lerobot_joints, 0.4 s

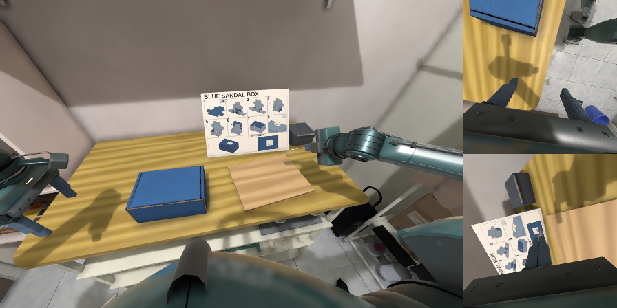R joints 62 87 -75 125 39 -48 -29, 483 -377 170, 76 -4 -65, -65 2 -76, 0. L joints 124 78 -122 120 -83 88 -51, 366 351 186, 0 0 -100, -100 2 0, 86. Torso joints 393. Base. Head -11 42. Camera 111 -16 528, 73 -14 -67, -19 -98 0
{"right_j1.pos": 62.2, "right_j2.pos": 87.4, "right_j3.pos": -74.7, "right_j4.pos": 125.5, "right_j5.pos": 39.2, "right_j6.pos": -48.1, "right_j7.pos": -29.2, "right_grip.pos": 0, "left_j1.pos": 123.8, "left_j2.pos": 77.9, "left_j3.pos": -122.1, "left_j4.pos": 119.9, "left_j5.pos": -83.5, "left_j6.pos": 87.7, "left_j7.pos": -51.3, "left_grip.pos": 78, "t1.pos": 392.9, "forward.pos": 0.0, "left.pos": 0.0, "turn_left.pos": 0.0, "pan.pos": -11.0, "tilt.pos": 42.0}

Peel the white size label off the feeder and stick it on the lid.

{"right_j1.pos": 68.3, "right_j2.pos": 71.1, "right_j3.pos": -79.6, "right_j4.pos": 134.7, "right_j5.pos": 32.1, "right_j6.pos": -70.6, "right_j7.pos": -15.1, "right_grip.pos": 0, "left_j1.pos": 123.8, "left_j2.pos": 77.9, "left_j3.pos": -122.2, "left_j4.pos": 119.9, "left_j5.pos": -83.5, "left_j6.pos": 87.6, "left_j7.pos": -51.3, "left_grip.pos": 78, "t1.pos": 393.2, "forward.pos": 0.0, "left.pos": 0.0, "turn_left.pos": 0.0, "pan.pos": -11.1, "tilt.pos": 42.0}
